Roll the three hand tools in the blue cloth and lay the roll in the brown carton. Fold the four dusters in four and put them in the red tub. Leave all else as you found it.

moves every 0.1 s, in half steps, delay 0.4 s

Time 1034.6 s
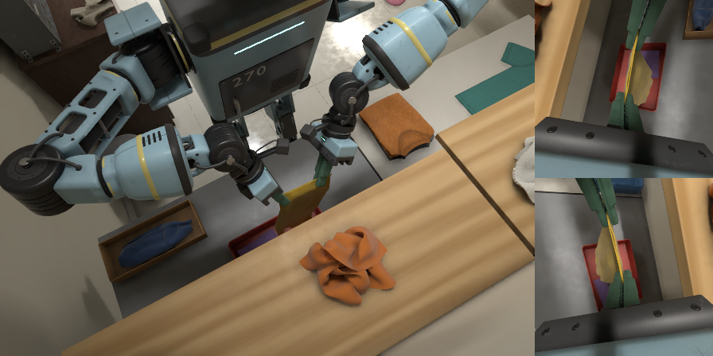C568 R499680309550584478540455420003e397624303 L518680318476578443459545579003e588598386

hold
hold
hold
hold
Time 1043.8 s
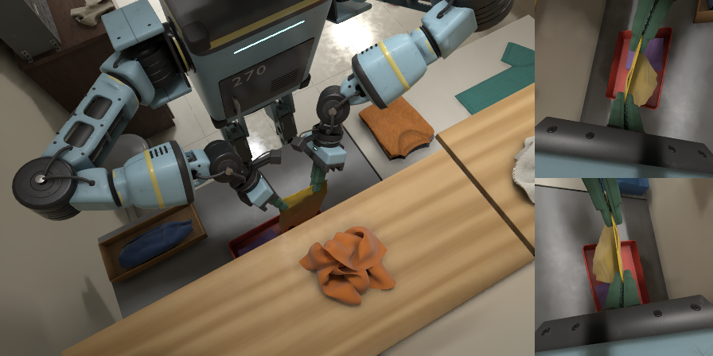C568 R498696310557579478539451422003e395633303 L517693319484579441460550577003e586608378

R507516482 L509516484
R507516482497500497500 L509518484496500499500
R509518484495500496500 L510518485494500498500
R509518484494500498500 L510518485
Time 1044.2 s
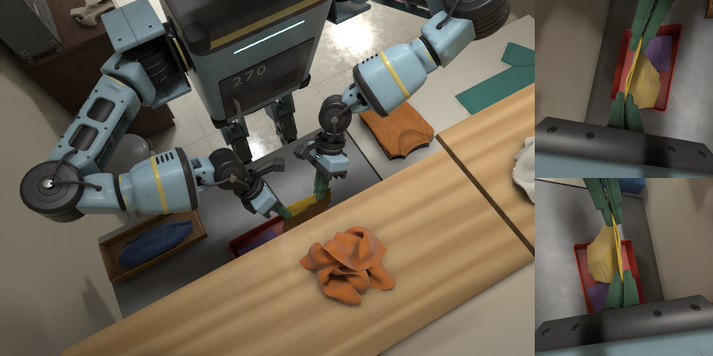C568 R501699306557578475538447424003e396636302 L519697315486577438462553575003e586612376

R506518484 L509516484497500497500
R504518485497502497500 L509518486497500497500
R507520485497502497500 L509520486496500499500
R507520485496500499500 L509520486496498499500
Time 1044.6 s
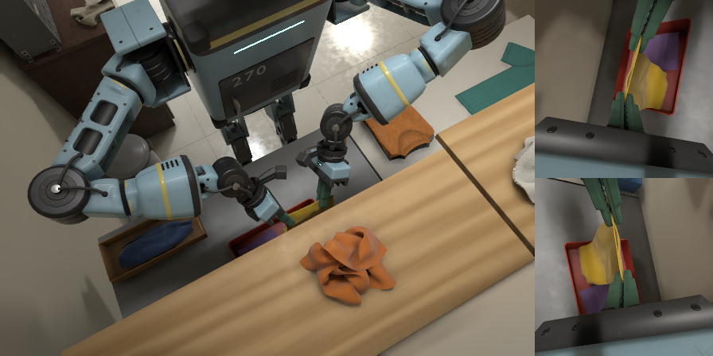C568 R502703303559576473537445426003e397639302 L521700312487576436463556574003e587617375

R506518487496500499500 L509518486496498499500e496516492
R504518485496500499500e507508498 L507518488495500496500
R504520485497500497500e507508498 L507520488
R506520487497500497500 L507520488497500497500
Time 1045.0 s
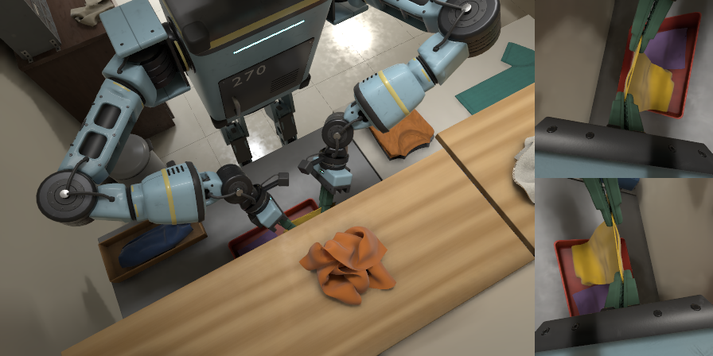C568 R504707299560574471536442427003e399642301 L523704308487574434463558573003e587621373

R505524488496500499500 L507524488496500499500
R504520485 L507520488496500499500
R505520488497500497500 L507520488497500497500
R503520490497500497500 L505520491497500497500
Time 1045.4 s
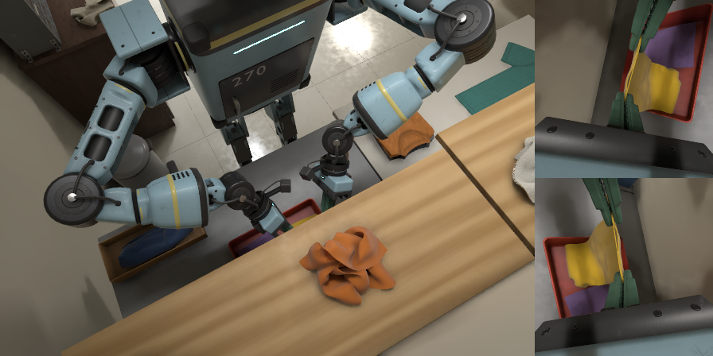C568 R505711296561573469536439429003e400644300 L524708305489572432464561571003e586624372

R501514493 L504512495
R500504497
L502500501
hold
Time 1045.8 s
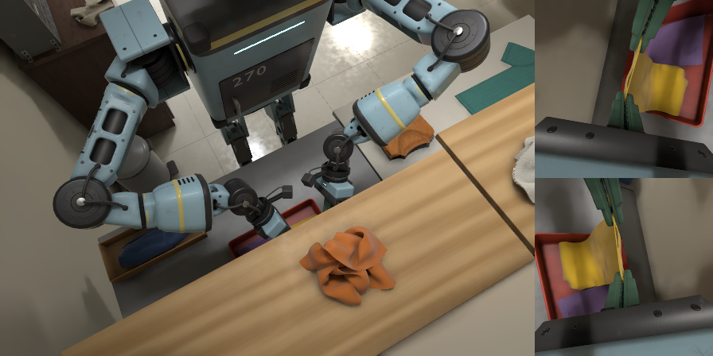C568 R507716293562571467535437430003e402648300 L526713302489571430465563569003e587630371

hold
hold
R501490493493502496500 L505490494493500496500
R505480488487502494500 L507482488487500494500
R506478487485500493500 L507478488485498493500
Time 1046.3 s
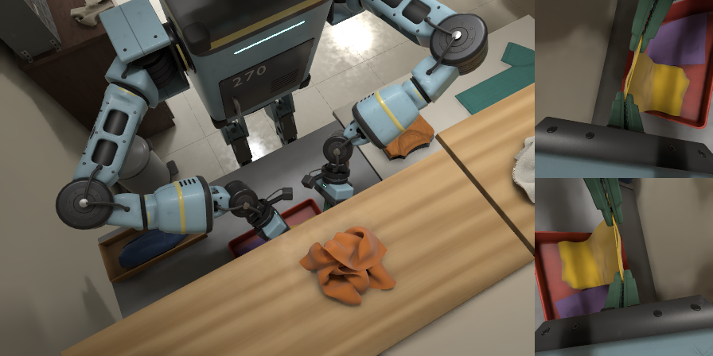C568 R507718293562571467535437431003e402649300 L526715302490570430465564569003e587632371

R504478485485500493500 L507476488485498493500
R504478485485500493500 L507478488485500493500
R506478487485500493500 L507478488485500493500
R505478488485500493500 L507478488485498493500e497496497
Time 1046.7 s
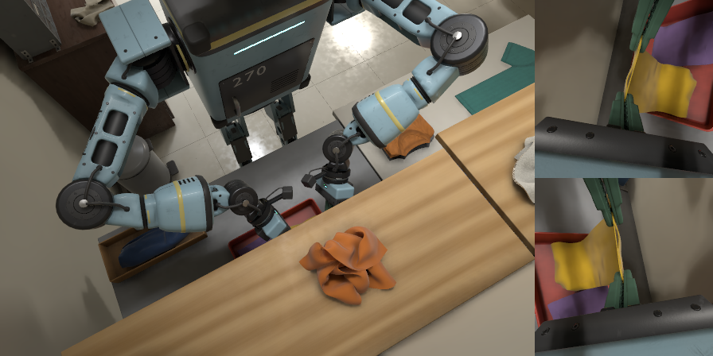C568 R508715291564567462532432435003e401650301 L527713300492566425467569565003e587632371

R505478488485500493500 L506480490488500493500
R502486491 L504488493491500495500
L503494497
hold
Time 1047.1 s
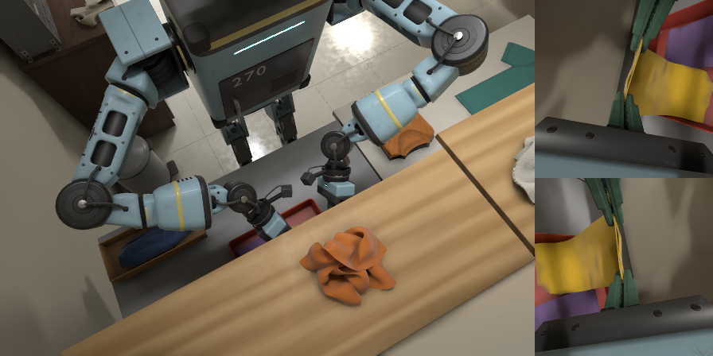C568 R509711288568559456529423443003e400652301 L528708297495558419471577556003e588633371

hold
hold
hold
hold
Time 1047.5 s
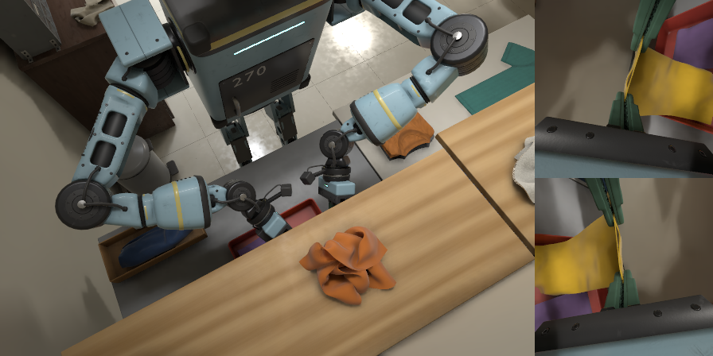C568 R510708287569555453527420447003e400653301 L529705296497553416473581552003e587632371

R501514496502502501500 L504514495504500501500
R503528490505502504500 L508526491507500504500
R505532488509500505500e514498496 L507532488507500504500
R503530487509500505500e514494496 L506532490507500504500
R502530488507500504500 L506530492509500502500
R503532490507500504500 L506532492510500503500
R503534490507500504500 L505532491509500505500
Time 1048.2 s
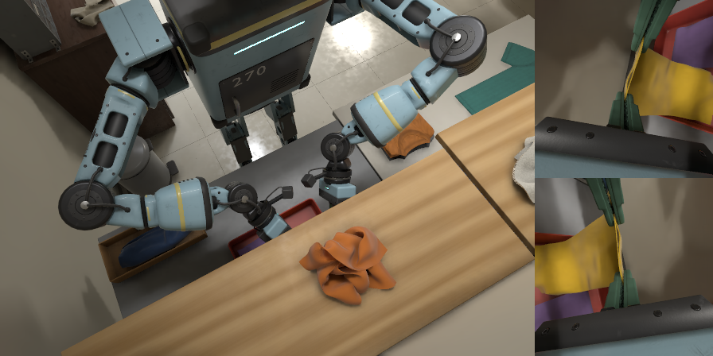C568 R510710286568555453527420446003e401654301 L529707295496555417472580554003e587634371

R503534490507500504500 L508534491507498504500
R503536490507500504500 L508536491506500502500
R502536488506500505500 L506536492507500504500
R502536491506500505500 L506534492507500504500
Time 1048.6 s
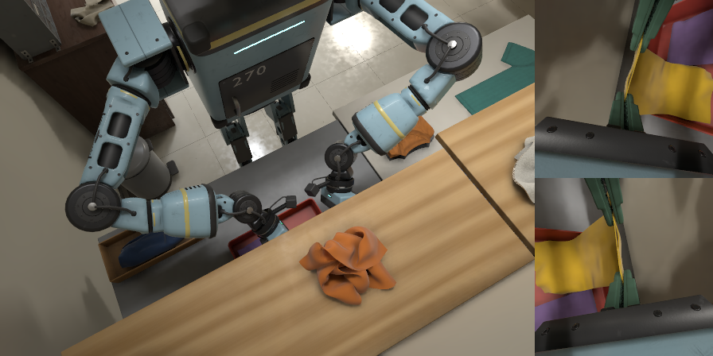C568 R512718284567561457529425441003e404654300 L531715293494560421470575559003e586636370

R501532493507502504500 L505534494507500504500e502528501
R500528494507502504500 L504528495507500504500e502526501
R498522499507500504500 L503522500506498502500
R494514508 L497514510504498501500
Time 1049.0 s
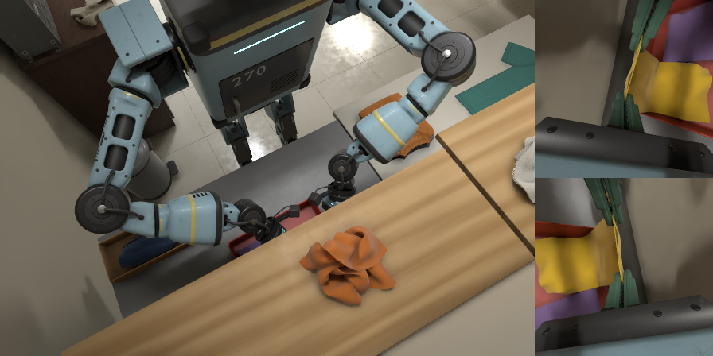C568 R513725281565565460532429437003e407656300 L532722290493564424468571563003e585641369

R489512517503500503500 L490512521504500501500
R485510524503500503500 L487510528
R483510530503500503500 L485510534503500503500
R483512530505502504500e490500502 L485512534505500504500
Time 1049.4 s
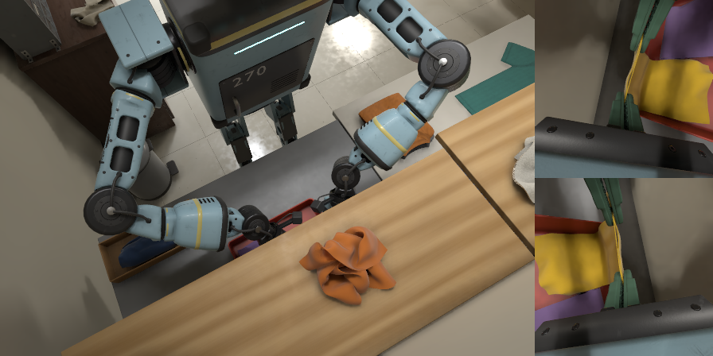C568 R513731280564568463533433434003e410657300 L532728289491567427466567566003e585646369

R485512527506502502500e494498500 L487514531506500502500
R488514524506500502500 L488516529506500502500
R486518522507500504500 L487520528507500504500
R486520520507500504500 L488520524507500504500
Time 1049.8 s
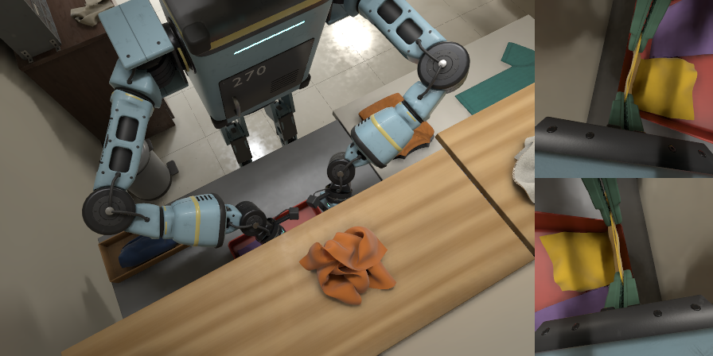C568 R511733285563570465534435432003e408659300 L529731295490569428466565568003e586648370

R489522519507500504500 L488522524507500504500
R490522518507500504500 L491526524507500504500e494506498
R491522516506500505500 L493526520507500504500e493506496
R490524515506500505500 L491526516507500504500e496512499
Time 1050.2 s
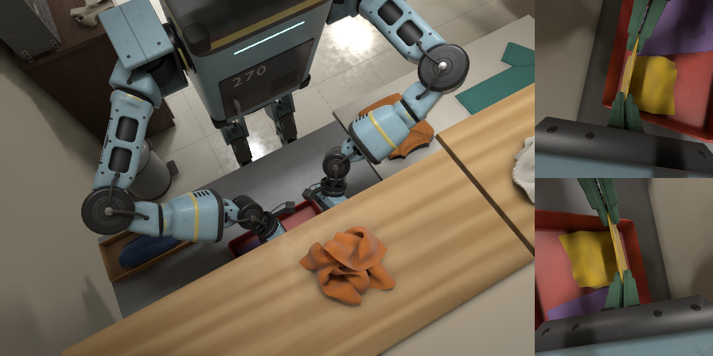C568 R508736291561572468535439429003e407659301 L526734301489572431464561570003e587650370

R490526515507500504500 L493530518509500502500
R493526512507500504500 L494528516509500502500
R492524509507502504500 L494528513507500504500
R495516506 L495520509
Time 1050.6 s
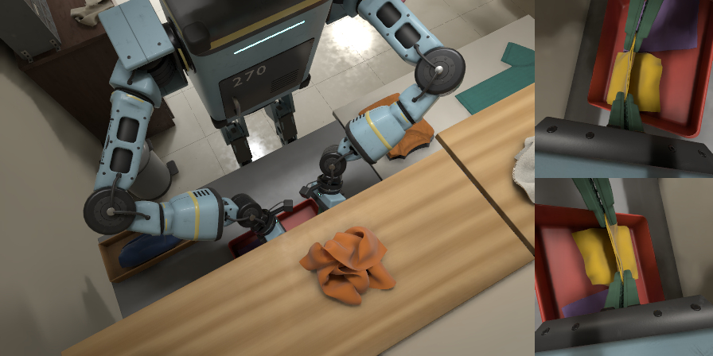C568 R506740294560575472537443426003e407661301 L524739305487574434463558573003e586652370

R497506500502500501500
R498500499 L502500501
hold
hold
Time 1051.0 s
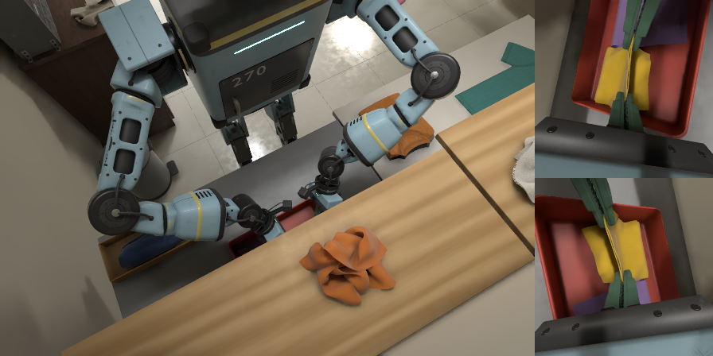C568 R505747298557578476538449423003e408663301 L522746309485578439461552576003e585655370

R498504499 L502508501
R499510502 L500514503
R499514502502500501500 L500518506503500500500
R497512500 L500516506
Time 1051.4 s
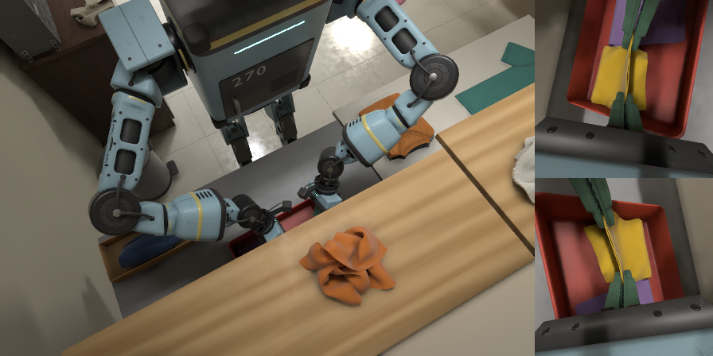C568 R504747298557579477538449423003e408663301 L522746309484578440461551576003e584656370

R497512500 L500516503502498501500
R497512500502502501500 L500516503502498501500
R498508499 L500510503
R498502499500500500500
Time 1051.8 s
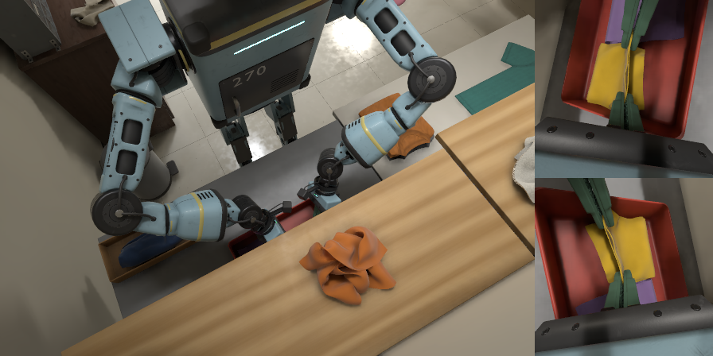C568 R504749299557579477539450423003e409664302 L522749309484579440461551577003e584658370

hold
hold
R500500497500500500523 L502502501501500498523
hold
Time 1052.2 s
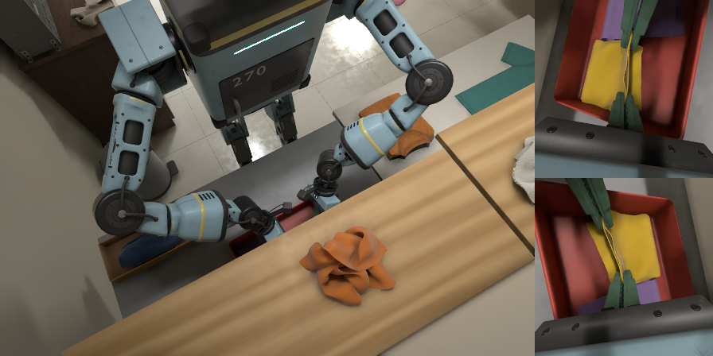C568 R504752299556580478539451422003e409665302 L522752310484579440460550577003e584661371

hold
R500498500
hold
hold
hold
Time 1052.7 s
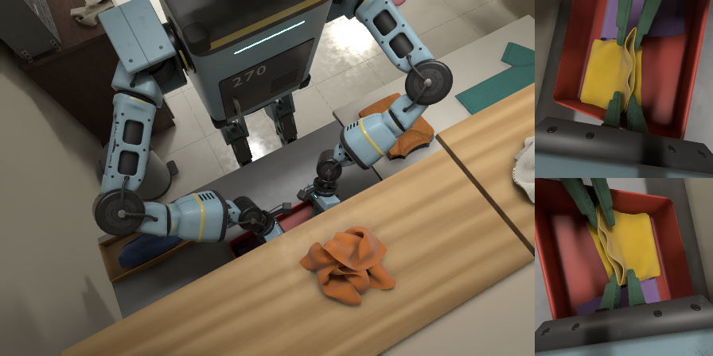C568 R504752299556579478539450422013e409665302 L522752310485579441460550577012e583660371

hold
R491486505 L504488508
R481474507 L504476517
R477468509 L505470519
R479468509 L503472521
R482468509 L506470518e516474506
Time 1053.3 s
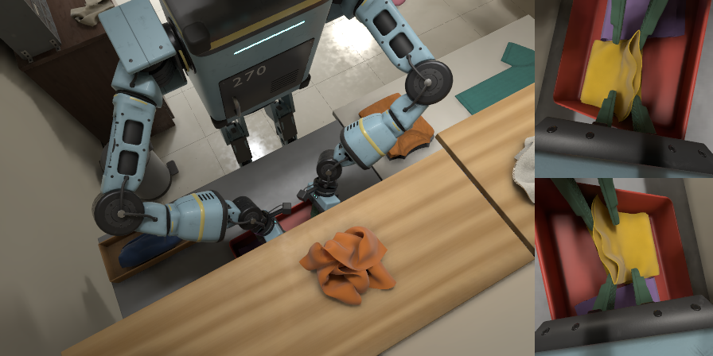C568 R504752299557579478539450422026e409665302 L522752310485579441461550577026e583660371

R484468507 L506470518e515472504
R484468507 L506470518e515474507
R484468507 L504470517e515476507
R485468506 L503466515e515474507
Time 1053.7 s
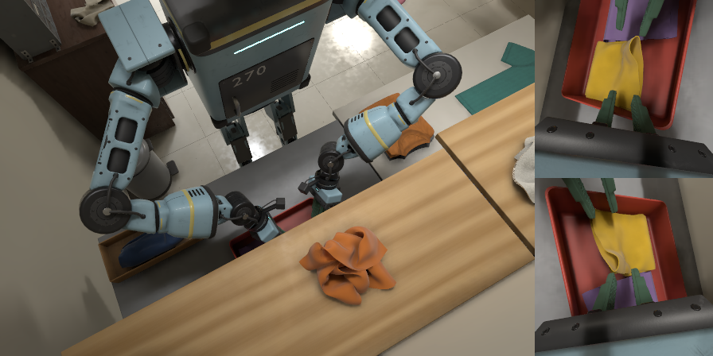C568 R499745300557579478539450422026e403661302 L523746314485579441461550577026e587656372

R486468507 L504466517e514474509
R488466505 L504464514e514470509
R489468504 L504466514e512470507
R489470504 L504464514e512470507
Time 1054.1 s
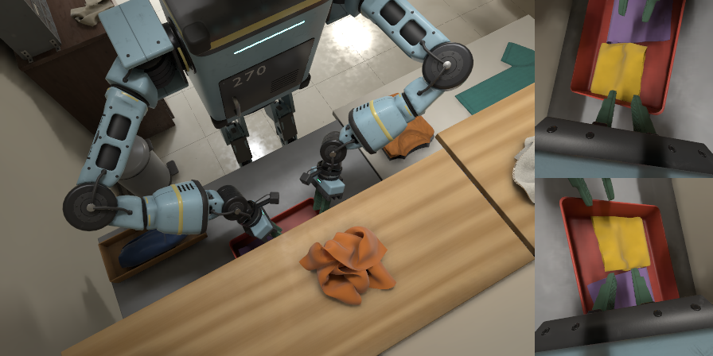C568 R496738302557579478539450422026e398656303 L524739318485579441461550577026e590651374

R492468504 L503464513e511470509
R493480502 L502478510e506482505
Le503494503
L500502500
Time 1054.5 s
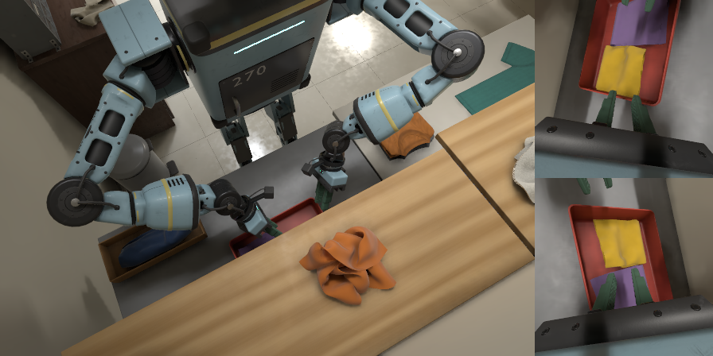C568 R493732303556579478539450422026e394652304 L525733321485579441461550577026e593645375

hold
R497494503502502501510 L500494503500500503524
R484464513510510503500 L504462524505500509500
R469430521519518505500e471448510 L507426548510498516500e536434541
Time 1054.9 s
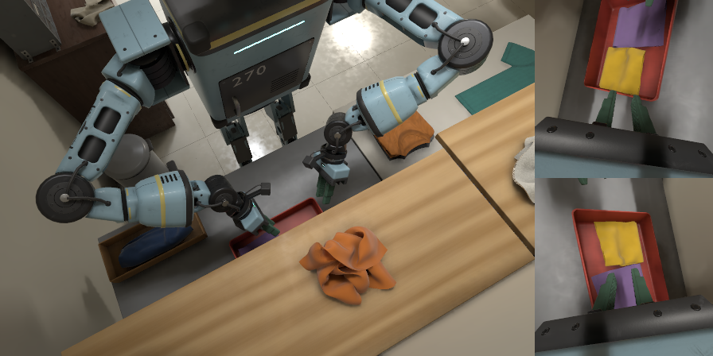C568 R491727304556580478539451422026e391649304 L526727324485579441461550577026e595641377

R464416524524520509500 L509410555513496519500
R468418523525520511500 L509412552515498520500
R477416518525520508500 L511414540515498520500
R483418514524522509500 L511416530515496520500
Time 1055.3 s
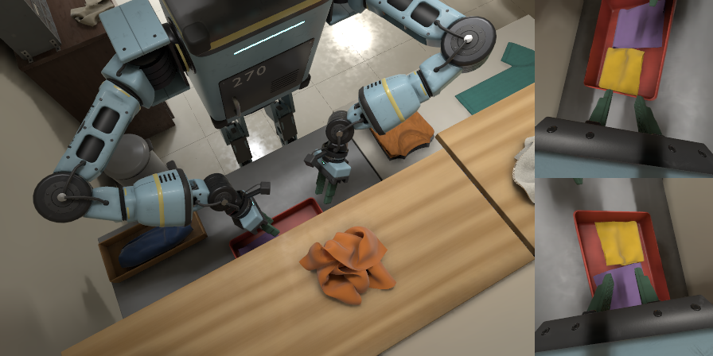C568 R490723305555581479537454420036e390647305 L526723325482580442459547578044e597638379

R489414507518526507500 L513414522513494516500
R499408502512530505500e502452507 L517414514510492513500e508434562
R504400498507534504500e510446503 L518414510507490511500e507448563
R507396498504536501500e516446503 L519412508506488508500e501452564
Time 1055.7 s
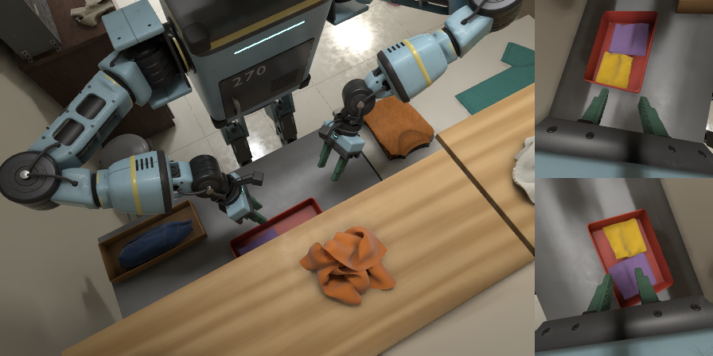C568 R483705309547587486526471408036e383635308 L528704336472582450451533581050e605621392

R508398499504536501500e517444504 L518412507506488508500e504456558
R507402501504534501500e526440506 L513418506506488508500
R508410499504534501500 L512422505506488508500
R508426499504534501500 L512428505506488508500
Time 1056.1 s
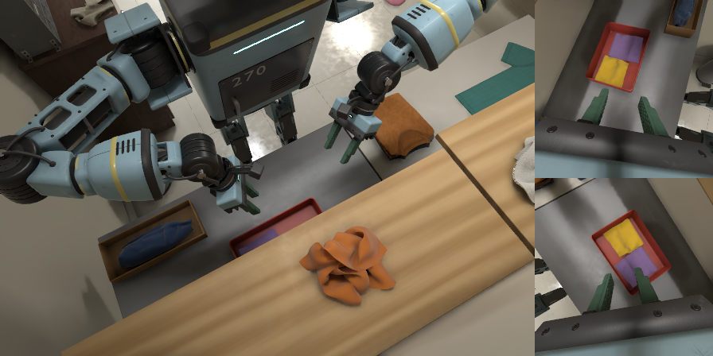C568 R482684310540590485505481402036e383625310 L531685340466582453443522580050e607606406

R508448499503534500500 L507438504506488508500
R510466498500532497500 L504448501506488508500
R511480493496528489500 L503456497506488505500
R511488491490524481500 L504460493504488501500e489480507
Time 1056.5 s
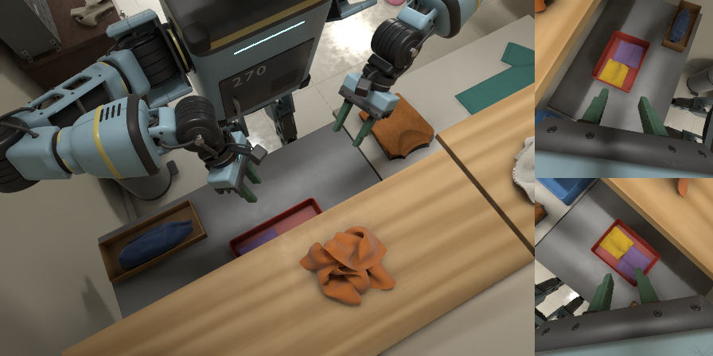C568 R483663310535591477479484404036e388612311 L535666342465582454435515575050e607599418

R513492487485522477500 L505464488506490500500e485474503
R514490483484522476500 L506464487506490500500e487480500
R518490479484520476500 L509466484504490501500e490486497
R521492475484522479500 L511470481504488501500
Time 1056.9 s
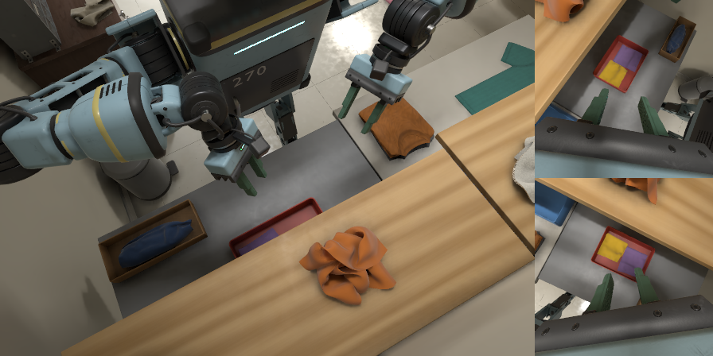C568 R485654310531590469455485412036e392606312 L536654342465582454428507569050e608597423

R520492473484522479500 L512470476503488500500
R519494471485522477500 L512474473503490500500
R519494469485522477500e521498491 L512476471504490501500
R521494466485522477500e526496491 L510478469504488501500
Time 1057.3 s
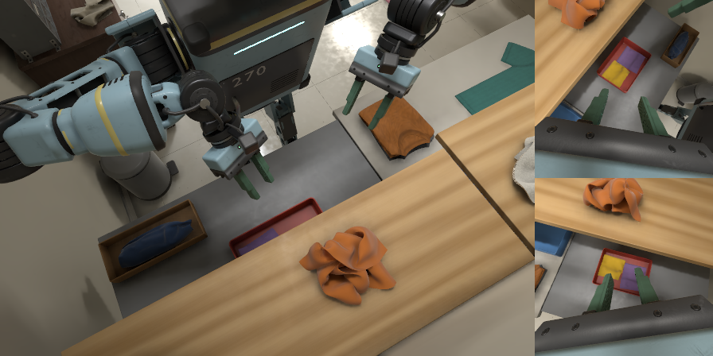C568 R488652307539581455441485421036e392606312 L537646340468583455423505564050e605593423

R522492464484522476500 L510482466504488501500
R522492464484522476500 L511486465504490501500e481486476
R522492461485522477500 L511490462503490500500
R519494461485520480500 L510494464503490500500
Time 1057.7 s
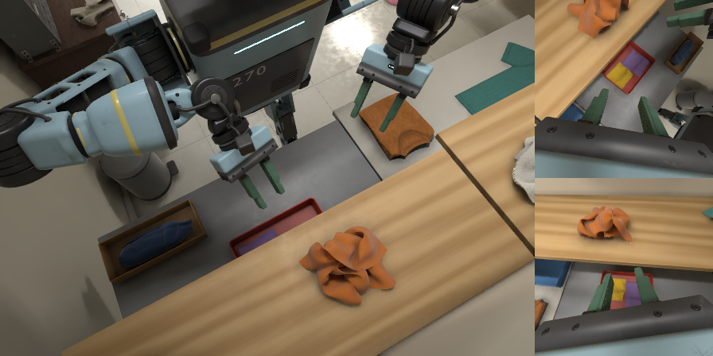C568 R493650300543566438424489436036e396606310 L540640334472585455418502557050e602590420

R511502478492512488500 L505502478
R504498493497504495500 L501500493500498500500
hold
hold
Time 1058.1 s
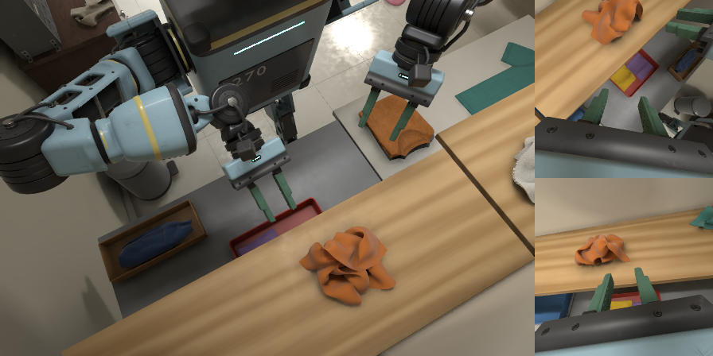C568 R498648291541550424413497451036e404606307 L542636326475586455413501550050e598588415

hold
hold
R501502498 L501500498
L501500498
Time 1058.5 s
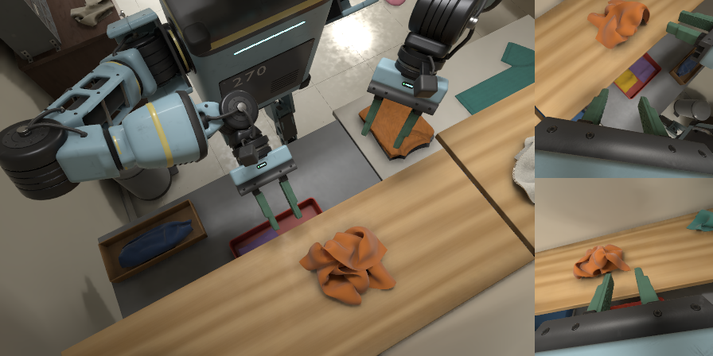C568 R500648288540544420410500456036e407607305 L543636323476586456412500547050e597588413

R498502499
hold
R500500500
hold
